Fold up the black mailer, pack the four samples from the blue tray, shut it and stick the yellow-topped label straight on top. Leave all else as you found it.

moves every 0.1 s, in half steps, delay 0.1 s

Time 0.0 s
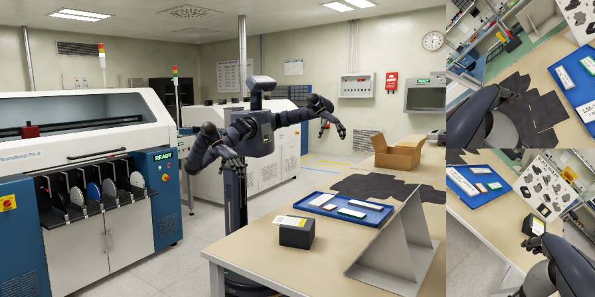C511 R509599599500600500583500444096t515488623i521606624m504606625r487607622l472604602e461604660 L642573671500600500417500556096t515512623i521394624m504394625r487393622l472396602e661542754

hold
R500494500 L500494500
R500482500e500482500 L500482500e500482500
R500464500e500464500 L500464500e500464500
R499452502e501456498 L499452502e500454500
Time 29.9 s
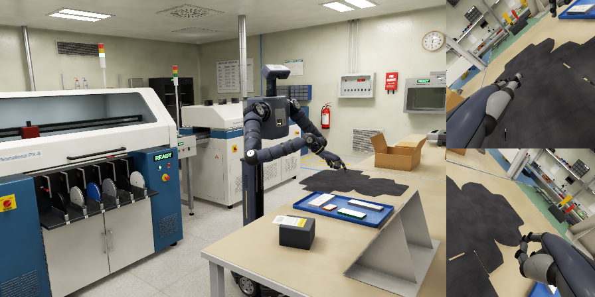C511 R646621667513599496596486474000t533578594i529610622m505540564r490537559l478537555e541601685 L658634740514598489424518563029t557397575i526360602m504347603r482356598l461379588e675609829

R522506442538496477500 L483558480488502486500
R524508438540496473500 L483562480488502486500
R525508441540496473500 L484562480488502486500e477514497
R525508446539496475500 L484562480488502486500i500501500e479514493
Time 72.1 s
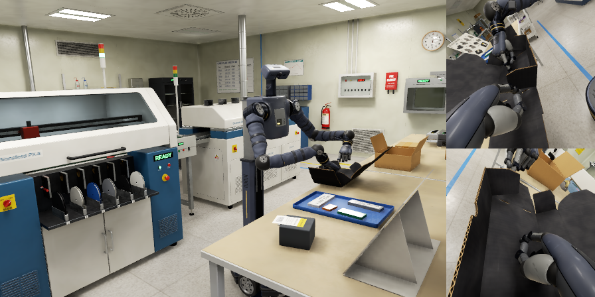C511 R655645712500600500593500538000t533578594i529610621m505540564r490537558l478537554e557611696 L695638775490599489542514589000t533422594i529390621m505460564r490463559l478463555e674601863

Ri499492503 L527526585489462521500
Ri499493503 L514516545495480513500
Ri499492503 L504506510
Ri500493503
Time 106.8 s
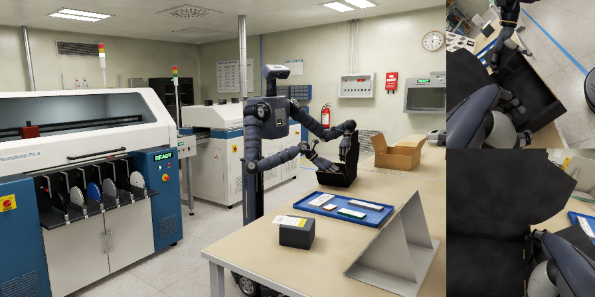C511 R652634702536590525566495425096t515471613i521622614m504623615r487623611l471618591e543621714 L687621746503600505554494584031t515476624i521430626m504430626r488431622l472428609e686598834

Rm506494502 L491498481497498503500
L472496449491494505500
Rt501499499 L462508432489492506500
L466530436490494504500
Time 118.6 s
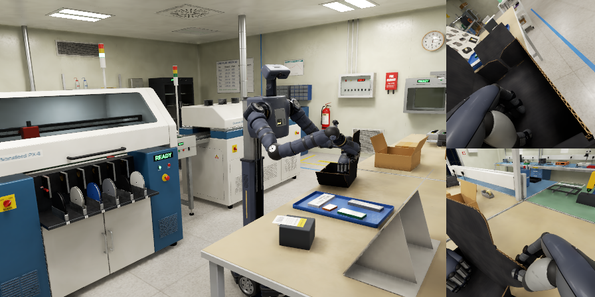C511 R669601673516578560596501472000t517541624i522553626m505552625r487549620l473550609e572593683 L679643730500600498549501587030t515475624i521431625m504431625r488431622l472428609e677607826

R500498500t501534482r501496499
hold
hold
R495498502500510500500t501531484i497480491m500494497 Lt501503501
R489496500500518500500t500515495i499491497m500497499r500498499
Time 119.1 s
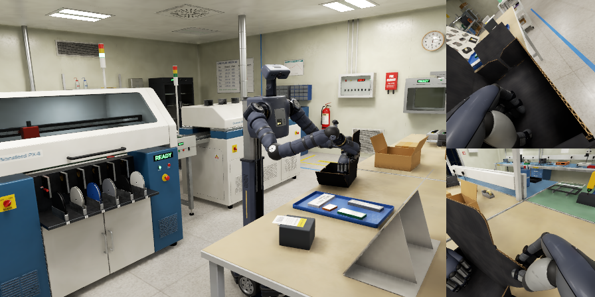C511 R669601673516578560596501473000t516541624i522553626m505552625r488549621l473550609e572593683 L679643730500600498549501587030t515475624i521431625m504431625r488431622l472428609e677607826

R483488478500514500500t500499500i500501500m500501500r500501500
R483476454t500499500i500502500m500502500r500502500l500502500
R483468438t500498500i500503500m500503500r500503500l500504500 Lt500505501
R477476442498496499500t500497500i500504500m500504500r500505500l500505500 Lt500506501
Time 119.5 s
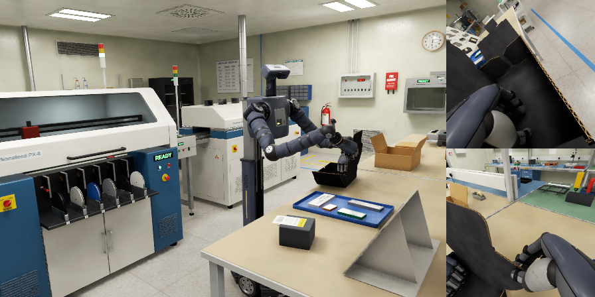C511 R666598669522579558593500464001t517538625i522555626m504553625r488550621l473550609e568593682 L679643730500600498549502587028t516473624i521431625m504431625r488431622l472428609e677607826

R458496467488476493500t499492499i500509499m500510500r500514501l500513500
R437512489474456485500t499484500i499515500m500512500r500517501l500519500 Lt499506501
R429522498467448480500t499478500i499522500m500521501r500524500l500524500 Lt499507501
R428520500467446480500t499482500i499518500m500515500r500518500l500514500
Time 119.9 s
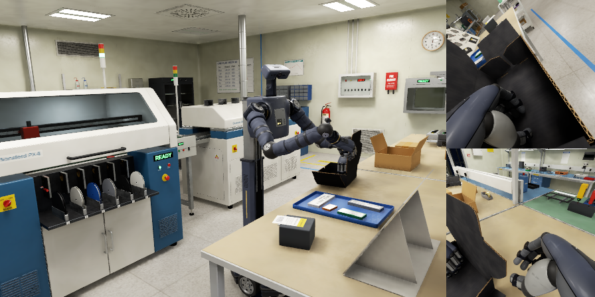C511 R657596661517583553598492481019t516529625i522565625m504563625r487563622l473564610e564590678 L679643730500600498549502587028t516474624i521431625m504431625r488431622l472428609e677607826

R428522500469446480500m500513500r500512500l500511499
R428522500467446480500r500505500l500507499 Lt499507501
R428522500467446480500 Lt499508501
R428522500468446482500l500502500
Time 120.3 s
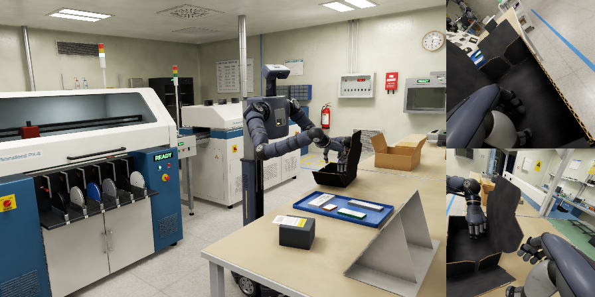C511 R640601660513592536594477525055t515512625i521582625m504581625r487582622l473583609e554592678 L679643730500600498549502587029t516474624i521431625m504431625r488431622l472428609e677607826

R428522502468446482500 Lt498508501
R432528502471450481500
R456558501488468482500
R483590504506486485500 Lt498508501
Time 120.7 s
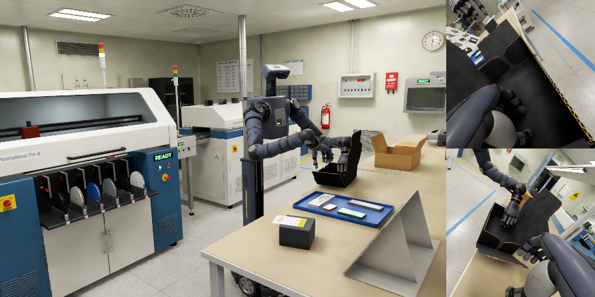C511 R624606659517597519572475564056t515511624i521583625m504582625r487583622l473585609e544593678 L679643730500600498549502587029t516475624i521431625m504431625r488431622l472428609e677607826

R496606505514494487500 Lt499509501
R499602506514496488500
R510576524510498491500
R521546537508498492500
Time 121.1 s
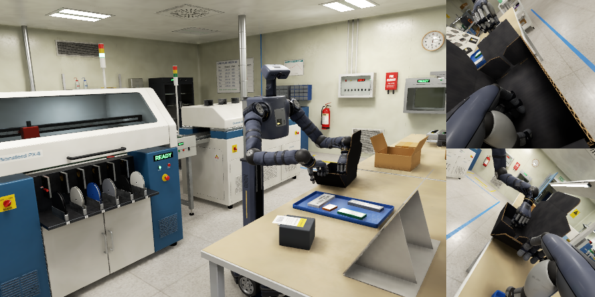C511 R621627661526593528564462567056t515511624i521583625m504582625r487583622l473585609e543600684 L678643730500600498549502587030t515475624i521431625m504431625r488431622l472428609e677607826

R527508540514500487500 Lt498509501
R525482534521500481500
R514482517514500487500
R505494504506500496500
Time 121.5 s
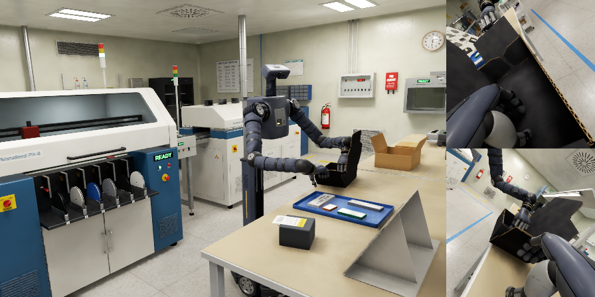C511 R626630669535586538558448563056t515511624i521583625m504582625r487583622l473585609e545605689 L678643730500600498549502587030t515475624i521431625m504431625r488431622l472428609e677607826

R502500501
R502500501500500500500 Lt498509501
R503498503
R508480517503498497500
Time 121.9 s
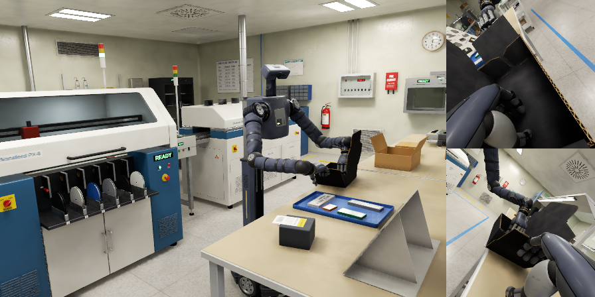C511 R627629670537584540557445561056t515511625i521583625m504582625r487583622l473585609e545606690 L678643730500600498549502587030t515475624i521431625m504431625r488431622l472428609e677607826

R518464529507496494500
R531460535504490495500
R541464537503486497500
R548472536503486499500
